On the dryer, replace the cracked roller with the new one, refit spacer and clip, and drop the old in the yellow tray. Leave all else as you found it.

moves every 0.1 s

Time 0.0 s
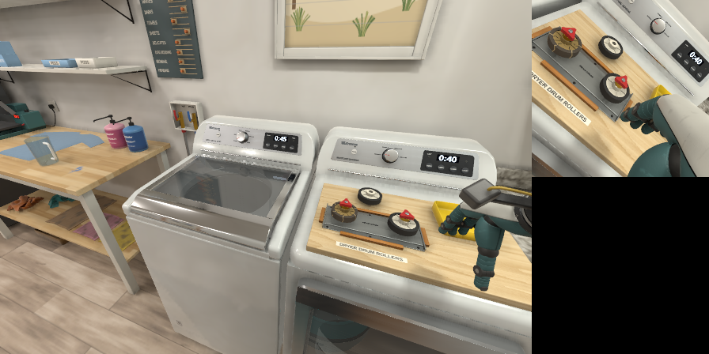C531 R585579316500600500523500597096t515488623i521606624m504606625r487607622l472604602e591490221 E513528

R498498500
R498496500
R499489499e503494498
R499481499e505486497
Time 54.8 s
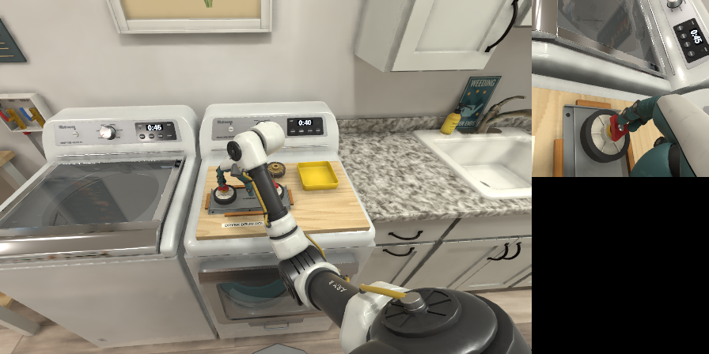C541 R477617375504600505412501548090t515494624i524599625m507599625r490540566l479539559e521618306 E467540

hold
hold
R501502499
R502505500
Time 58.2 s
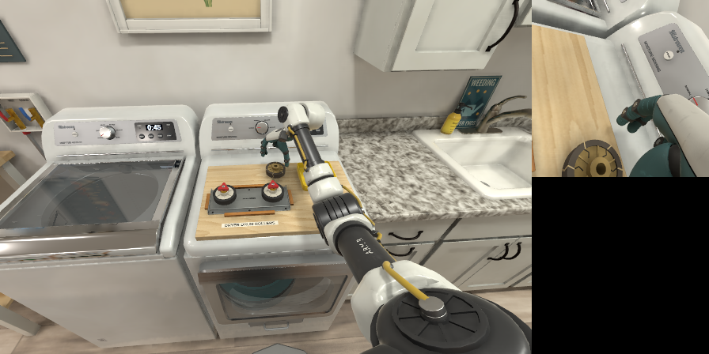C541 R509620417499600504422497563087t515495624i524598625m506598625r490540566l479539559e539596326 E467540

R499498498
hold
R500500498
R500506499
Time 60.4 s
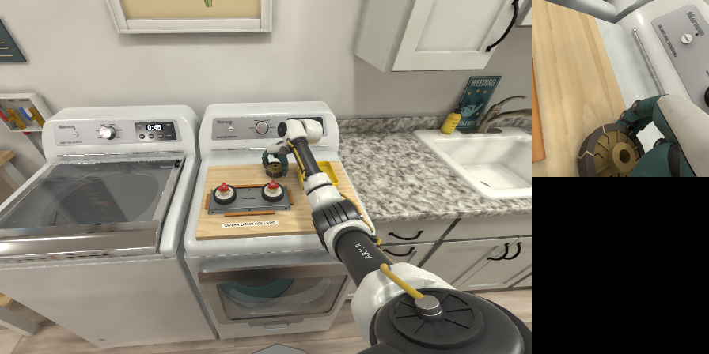C541 R510633418499600504422497563069t515505624i524589625m506589625r490540562l479539556e539600324 E467540

Rt501522499l501501498
Rm500490499r500500497l500500498
Rr500500497l500500498
R500493498
R500484498r499501498l500501498
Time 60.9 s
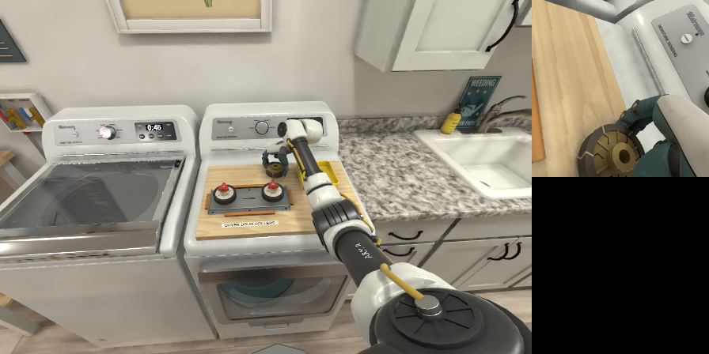C541 R510633417500600504422497563069t515504624i524589625m506588625r491540559l479540553e539600324 E467540

R505474496
R514466494
R528470491r500501499l500501499
R540482490
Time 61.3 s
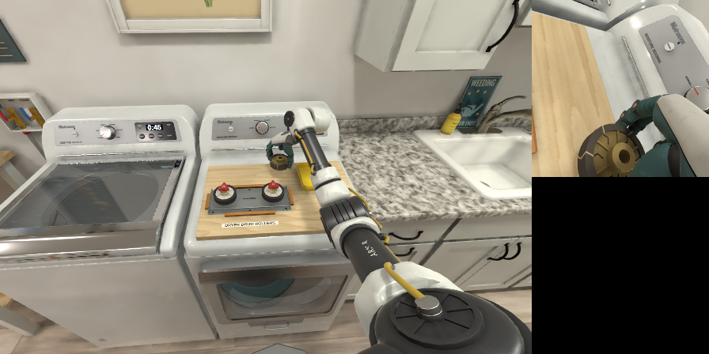C541 R516622416500600505422497563069t515504624i524589625m506589625r490541557l478541552e546598325 E467540

R547493489
R548497489r500501499
R547498489
R546499489500501500500
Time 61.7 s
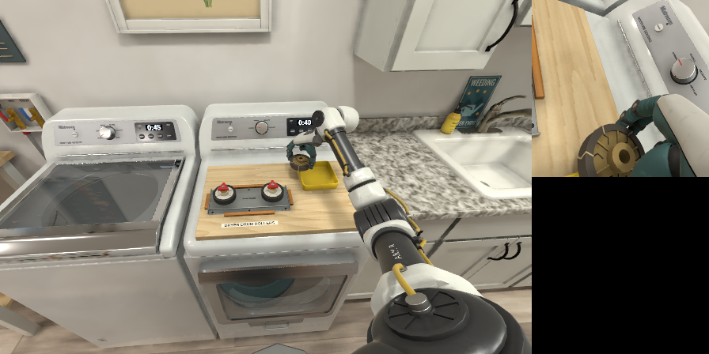C541 R534621412500600505422497563069t515504624i524589625m506589625r490542556l478542551e564596320 E467540

R540498490
R531498492
R519498495
R508498497
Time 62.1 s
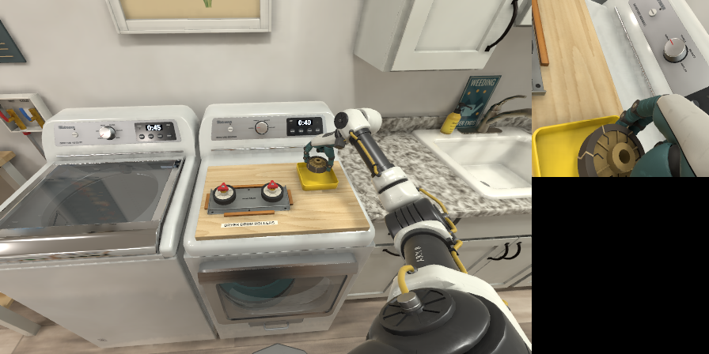C541 R548621410499600505423497563069t515504624i524589625m506588625r490542556l478542551e576591316 E467540

hold
hold
hold
R499506498
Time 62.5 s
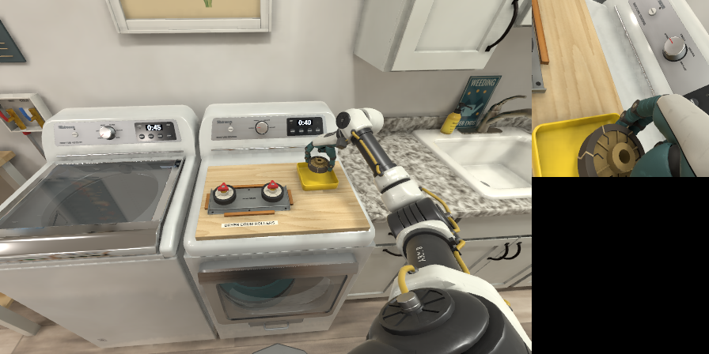C541 R548621410500600505423497564069t515504624i524589625m506589625r490542556l478542551e577591316 E467540

R498513498
R498519498
R497519499
R498516499
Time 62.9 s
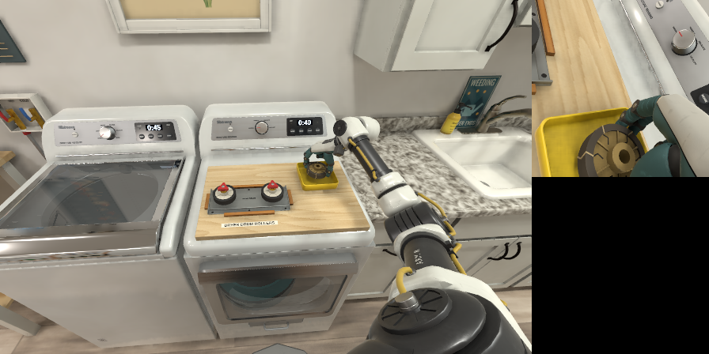C541 R547628410499600504423497563069t515504624i524589625m506589625r490542556l478542551e575594315 E467540

R499512499
R499506498
hold
hold
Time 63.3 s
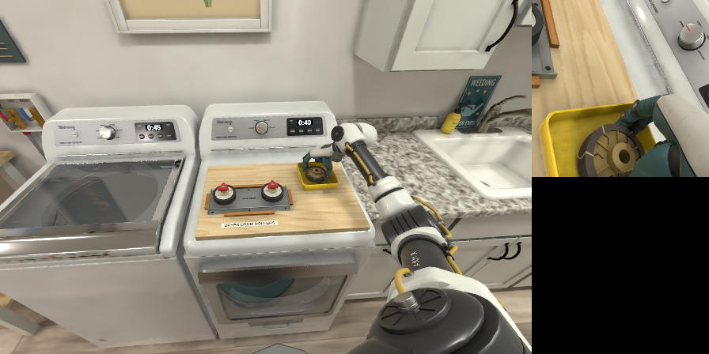C541 R547632410500600504423497564069t515504624i524589625m506589625r490542556l478542551e575595315 E467540

hold
Rt501511500i500494500m500495499
Rt501500500i500499500m500499500
Rt500498500i500502500m500502500
Rt500496500i500504500m500504500
Ri500505500m500505500
Rr500500501l500500501
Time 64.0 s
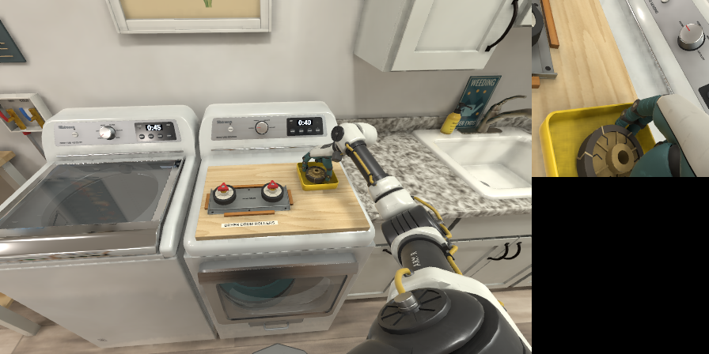C541 R547632410500600505423497564078t515500624i524593625m506593625r490542556l478542551e575595315 E467540

R500498499r500500503l501498503
Rr500499503l500499503
R499497498t500497500i500503500m500503500r500498506l500498505
R499495498r500500504
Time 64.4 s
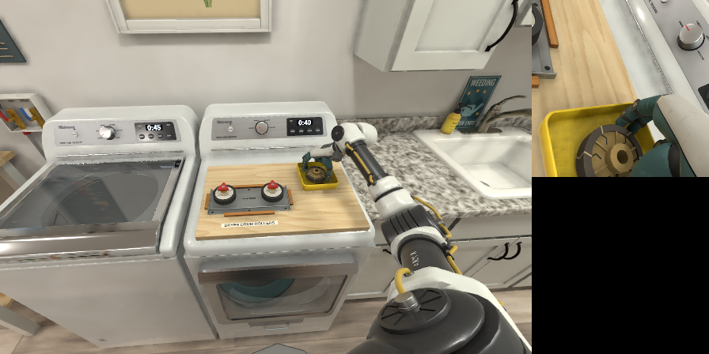C541 R547632410500600505423497564080t515499624i524594625m506594625r490541559l478540554e575595315 E467540

R500489498r500500504l500500503
R500480498r500500502l501500502
R499467497r500500502
R499455496r500500502
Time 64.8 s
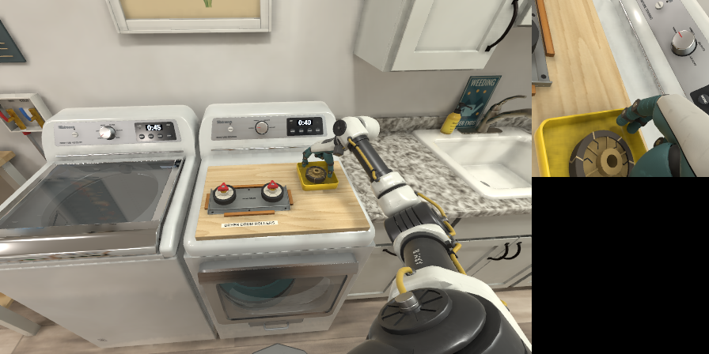C541 R547625409499600505423497564086t515496624i524597625m506597625r490541564l479539558e576593316 E467540

R499448492l500500501
R497449486r500499501
R496456482
R495469480
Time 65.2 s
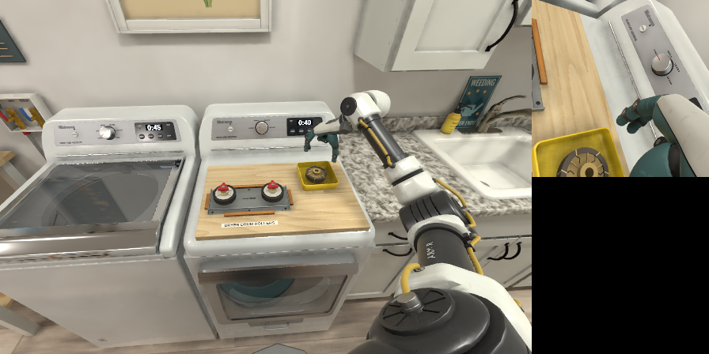C541 R547606405500600505423497564086t515496624i524597625m506597625r490540566l479539559e582585315 E467540

R495482483
R497491490
hold
hold
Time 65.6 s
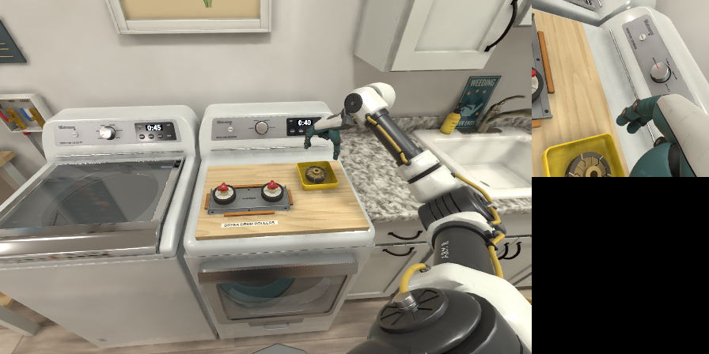C541 R545601401500600505423497564086t515496624i524597625m506597625r490540566l479539559e587581313 E467540

hold
hold
hold
hold
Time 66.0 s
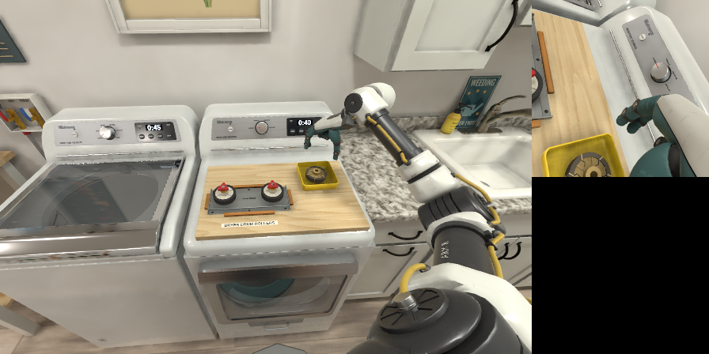C541 R545601401500600505423497564086t515496624i524597625m506597625r490540566l479539559e587581313 E467540

hold
hold
hold
hold
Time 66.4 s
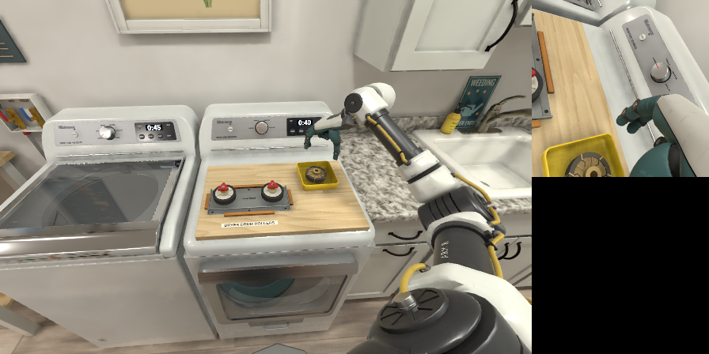C541 R545601401499600505423497564086t515496624i524597625m506597625r490540566l479539559e587581313 E467540

done
